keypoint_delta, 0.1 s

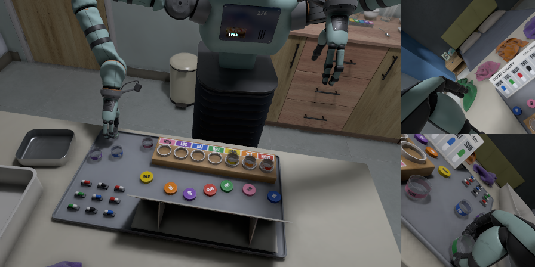R -242 687 687, 0 100 0, -15 0 -99, 28, tips 13 20 104, 18 59 105, 3 62 105. L 300 330 569, 0 100 0, 0 0 100, 81, tips 13 10 103, 18 -89 104, 3 -90 105. Base. Camera 721, 5 70 71, 100 -7 0

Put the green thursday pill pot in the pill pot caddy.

R500499500498499485503500514t501513497i499490498m500496499 L500500500 B500500500
